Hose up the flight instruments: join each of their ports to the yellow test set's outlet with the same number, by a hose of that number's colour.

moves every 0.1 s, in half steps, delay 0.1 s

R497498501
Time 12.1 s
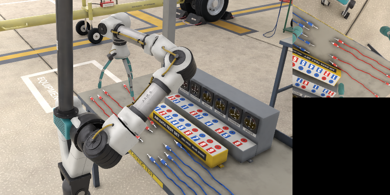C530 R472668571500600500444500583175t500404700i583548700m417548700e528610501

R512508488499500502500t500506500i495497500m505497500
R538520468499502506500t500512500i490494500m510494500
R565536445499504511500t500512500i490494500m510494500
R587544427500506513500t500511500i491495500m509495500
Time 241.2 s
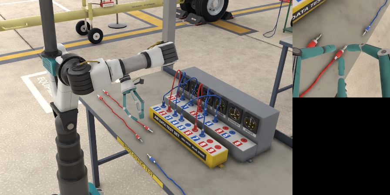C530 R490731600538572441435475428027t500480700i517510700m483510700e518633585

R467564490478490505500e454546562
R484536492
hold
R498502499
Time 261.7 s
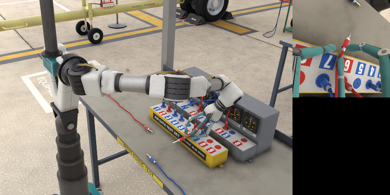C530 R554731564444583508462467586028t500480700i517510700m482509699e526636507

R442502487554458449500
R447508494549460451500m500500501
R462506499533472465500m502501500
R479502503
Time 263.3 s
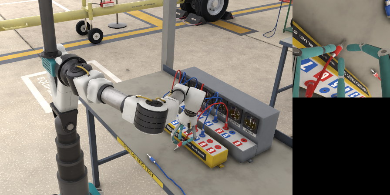C530 R542740562488596523416477549027t500480700i517510700m483510700e505643471

R508524515
hold
hold
hold
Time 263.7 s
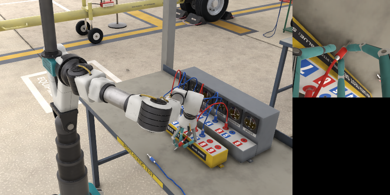C530 R544744564488597523415478549027t500480700i517510700m483510700e506643473

hold
Rt500505500i496497500m505498500
hold
Rt500505500i496497500m505497500
Rt500505500i495498500m505497500
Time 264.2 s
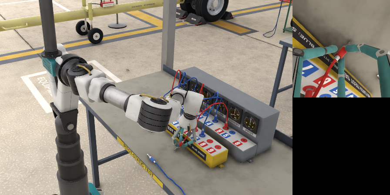C530 R544744564489597523415478549019t500484700i514508700m486508700e506643473

Rt500505500i495498500m505497500
Rt500501499i498499499m503498499
Rt500505498i493496497m508495496
Rt500508496i489494495m512493494
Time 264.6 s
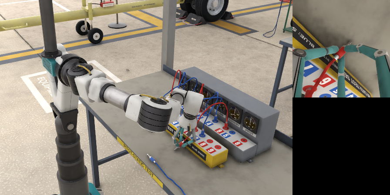C530 R544744564489597523415478549016t500486700i513507700m488507700e506643473

Rt500508497
hold
Rm510494496
hold
hold
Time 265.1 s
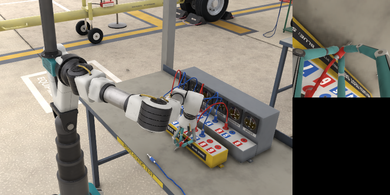C530 R544744564488597523415478549013t500487699i512506699m489507699e506643473

R497468501500500496500t500511496i485492494m516490493
R498436499500500491500t500514495i482490493m519488492
R505398489503500475500
R515378474506502456500i484493494
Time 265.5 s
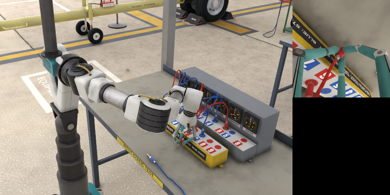C530 R544739564491597523415481549011t500488698i510505698m489507699e505643472

R537380452507502436500m519487492
R561398436508502426500e386542415
R593430430506500429500e402540431
R614460432506500443500i485494494m519486491e432534457
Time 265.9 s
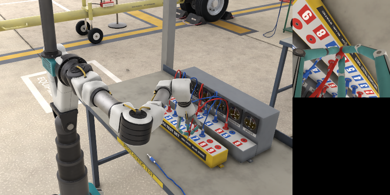C530 R554720556525593527413509549010t500489698i509504698m489507699e491646459

R628482441503498463500
R629496452
R611512479i485495495m518485491
R587524505
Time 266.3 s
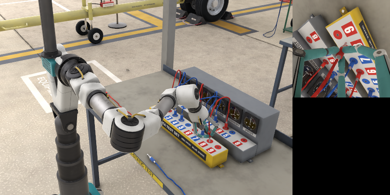C530 R576717546543586529416525549010t500488698i509504698m489507699e485649455

R552522517
hold
R504502504
hold
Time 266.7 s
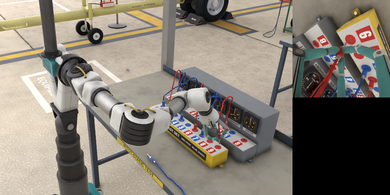C530 R585720548543586528417526549010t500488698i509504698m489507699e492646460

hold
Ri485496494m518484491
R499500502497500505500
R501504503491500513500
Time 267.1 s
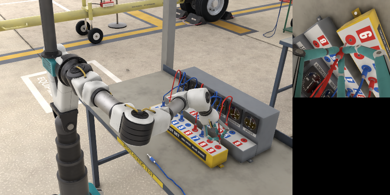C530 R585721548543586528417526549010t500488698i508505698m488506699e492646460

R506508505487500522500
R507510508484500528500t499513496i487495495
R505506507486500524500
R500502504490500515500
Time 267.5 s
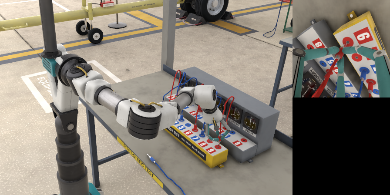C530 R586723548532592522414519547010t500488698i508505698m488506699e498644465

Rt499508497i494499498m514489493
Rt499508497
Rt499508497i495498498m515489493
Rm517488492
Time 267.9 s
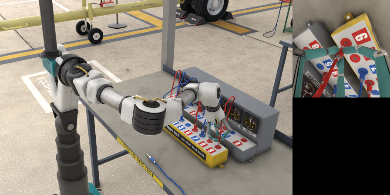C530 R585724548528594520413516547011t500488698i508505698m487506699e502642468

hold
R498496499
hold
R499500502
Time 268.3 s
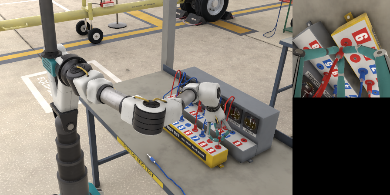C530 R586724548528594520413516547011t500488698i509505698m488506699e502642468

R500504504
R499508506
R499508506
R498508504
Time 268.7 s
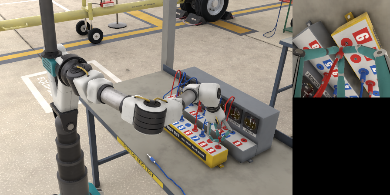C530 R586725549528594520413516547011t500488698i509505698m488506699e502642469

R497506501
R498506499
R496504498500500500500t499509497i494499498m516486492
hold
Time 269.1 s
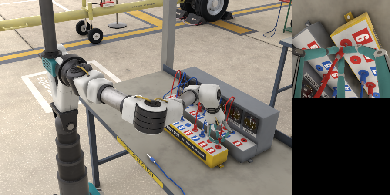C530 R586726548528594520413516547011t500488698i509505698m488506699e503642469

R497500501
hold
hold
R496500500t499513496i488496497m521484490
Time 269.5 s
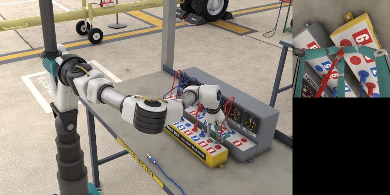C530 R586727548528594520413516547011t500488698i509505698m488506699e503642469

R492504498t499517494i483494494m524481487
R492508498t499519493i480492492m527479485
R496512500t499521492i478490490m530478483
R497516501t499521492
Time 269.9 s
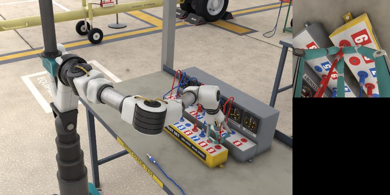C530 R586727548528594520413516547010t500488698i508504698m488505699e502642469

R497520501t499521492i480491491m529480484
R497522501t499521492i480491492
R497518501
Rt499521492i481491492m530480484
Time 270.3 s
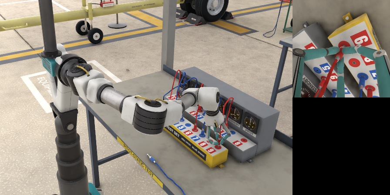C530 R586729548528594520413516547009t500489698i507504697m488505699e503643469

R497514501t499520492
Rt499520492
Rt499520493
Rt499520493i482491493
Rt498520493
R497510501497500505500t499510497i491496497m516490493
R499502502494500508500t500500499i499500500m500500501
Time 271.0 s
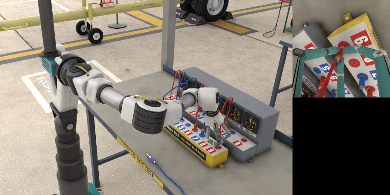C530 R586729548528594520413516547009t500489698i507504697m488505699e503643469

R502492505489500513500t500499500i501501500m499500500e527482527
R505478507488500516500t500499500i502501500m499501500e532474538
R504464511487500518500t500498500i502501500m499501499e532470543
R502454510488500516500e531474540
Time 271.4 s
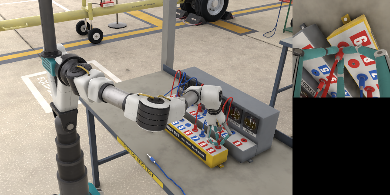C530 R586729548523596516412513546014t500487698i509506698m485507700e506640473

R498458508489500513500t500499500e522476531
Rt500501500e516486521
Rt500501500i500501500
Rt500498501i503502501m500501500
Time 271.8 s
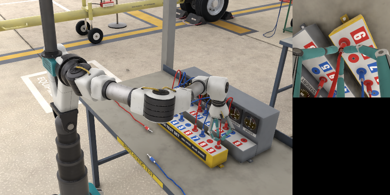C530 R586723549515598510411509545016t500486698i510506698m485507699e510636478

R497496501t500497501i504502501
Rt500497501i504502501
Rt500495501i505503501m497503501
Rt500495501i505503501
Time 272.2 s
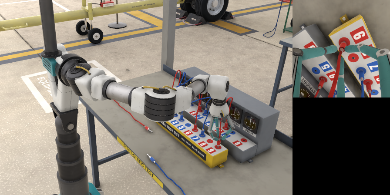C530 R586723549514599509411509545020t500484699i514508698m485508699e511636478

hold
Rt500498500
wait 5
R498492499
R498486499
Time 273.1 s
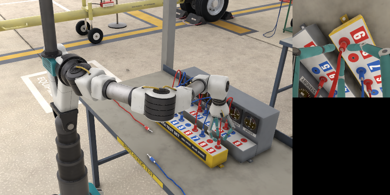C530 R586723549514599509411509545030t500478699i518511699m482511700e511636478

R497482501
R496484500
R496488500
hold
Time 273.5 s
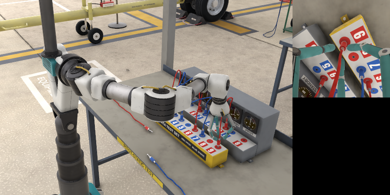C530 R586721549514599509411509545030t500478699i518511699m482511700e510636478

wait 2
Rt500502500i498499500m502499500
Ri497498499m504498498
Rt500508498i489494497m512493496
Rt500501500i500499500m501499500
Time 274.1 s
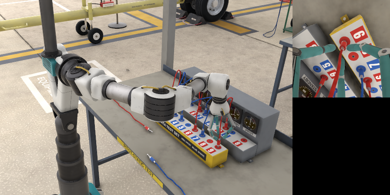C530 R586721549514599509411509545027t500480699i517510699m484510699e510636478

Rt500506498i493496498m507496498
Rt500498501i504502502m494503502
R497498501
R497502501
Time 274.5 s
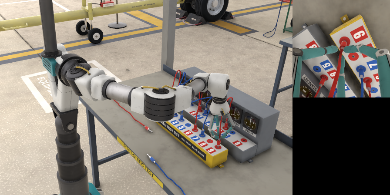C530 R586721549514599509411509545014t500485698i511506698m490506697e510636478

R497506501
R497510501
R497512501
hold
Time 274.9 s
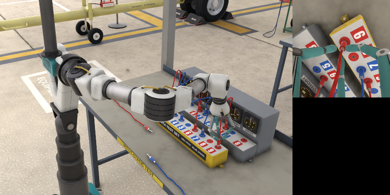C530 R586722549514598510411509545023t500482699i515509699m484509699e510636478

R496504500
hold
hold
hold
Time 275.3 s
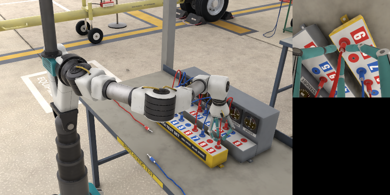C530 R586723549514599509411509545023t500482699i515509699m484509699e511636478

Rt500502500i498499500m502499500
Rt500504500i496498500m504498500
R497496501t500504500i496498500
Rt500504500i496498500m504498500
Rt500504500i496498500m504498500
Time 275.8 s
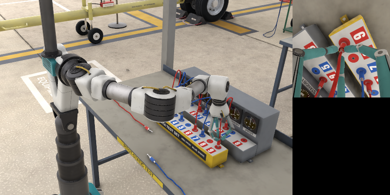C530 R586723549514599509411509545014t500486699i511506699m488507699e511636478

Rt500504500i496498500m504498500
Rt500504500i496497500m504498500
Rt500504500i500499500m504498500
Rt500501500m504498500
Rt500506498i490494496m508495497
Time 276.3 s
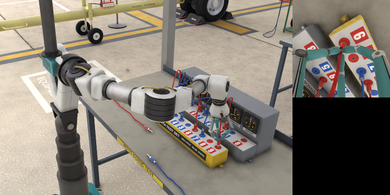C530 R586723549514599509411509545006t500491700i509505700m493505700e511636478

Rt500518492i475486488m522487489
Rt500523490i469482484m528483484
hold
hold
hold
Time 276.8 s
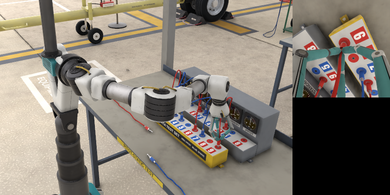C530 R586723549514599509411509545003t500492699i508504699m494504699e511636478

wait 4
R497502501
R497510501
R496522500
R496534500t500525489i466481482m531482483
R496546500t500528487i463479479m534480480
R498556499t500531485i459477476m538478477
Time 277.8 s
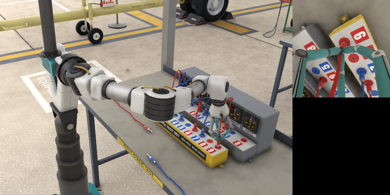C530 R586724550515598510411509545003t500492699i508504699m494503698e511637479

R498546499
Ri459478477m537479478
R499526497
R499512497
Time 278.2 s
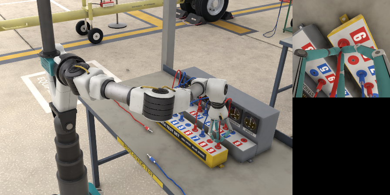C530 R586727550516598510411510545002t500491698i508502698m495502697e511637479

R499510497
hold
hold
hold
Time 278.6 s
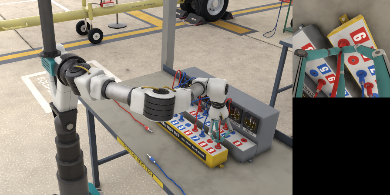C530 R586726550515598510411509545002t500492698i508502698m495502697e511638479

R498506499t500528487i463481480m533482481
R497500501t500513494i480491491m516492492
R494494499500500500500t500495500i501503500m496503500
R488486496502500496500t500489501i509507501m488507502
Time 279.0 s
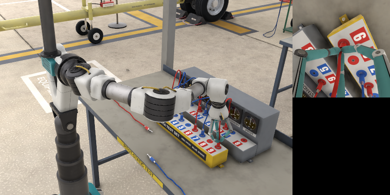C530 R586726550515598509411509545003t500492698i509503698m495502698e511637479

R473474487505500494500t500487502i510508502m486508502
R454462475507500490500
R428462456509500487500t500498501i503502501m497502501
R405470444512502486500t500501500i500499500m501500500
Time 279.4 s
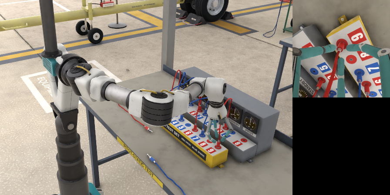C530 R583724548517598511412510546029t500479700i518510700m482510699e507639474

R399480443522520500500i499499500
R401488448533540519500e395556423
R409496459541562543500
R411502467546574561500
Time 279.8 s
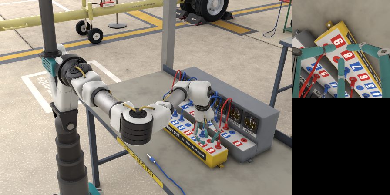C530 R569720539521596520416507554028t500480700i517510700m482510700e490646458

R410504469544580573500
R408506470540582582500
R407510472533580588500
R404518473525576593500e460520482
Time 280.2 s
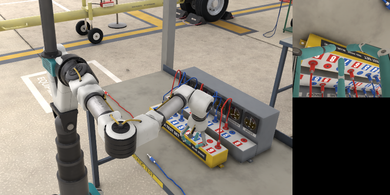C530 R553720535499592540453465581028t500480700i517510700m482510700e478653452

R402528476517572596500e469516487
R399542479512568597500e472512488
R401566489507558590500e487506496
R404588495502546581500
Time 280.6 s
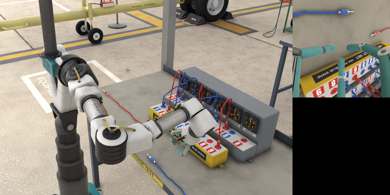C530 R535724532475578557515445582028t500480700i517510700m482510700e472656449

R418596504500532563500
R432592506497522546500
R457562506497512528500
R477532502498506513500
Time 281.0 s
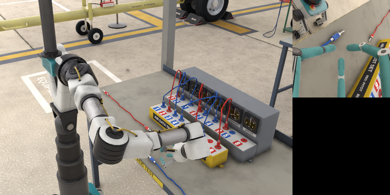C530 R519740533459563566554459573028t500480700i517510700m482510700e473655450

hold
hold
hold
hold
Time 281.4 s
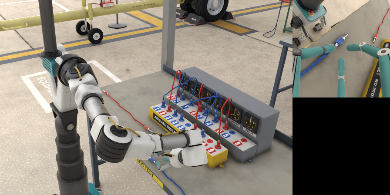C530 R518742533458561567557461572028t500480700i517510700m482510700e474655450

R480508522
R463518539e515484505
R451528549e523472507
R455534545e531472513
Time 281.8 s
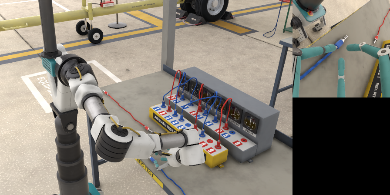C530 R515744537458561567557461572028t500480700i517510700m482510700e474654450

R468536533e535476515
R480534522e536484518
R490524511e529488514
R496512504e518494509
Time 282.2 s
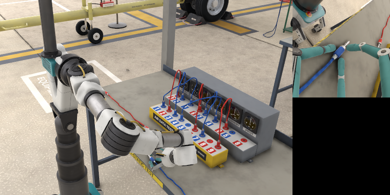C530 R509751542457561567557461572026t500482699i517510700m483510699e480649453

hold
hold
Rt500497501
Rt500496502m499498501
Rt500502501i495497500m503497500
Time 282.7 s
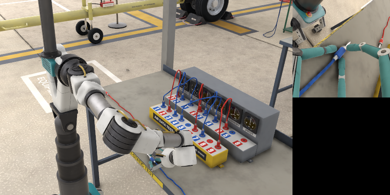C530 R509751542457561567557461572025t500483699i517510700m484511699e481649453

Rt500503501
Rt500504501i495497500m504496500
Rt500499501i495497500m503497501
Ri495497500m499499500
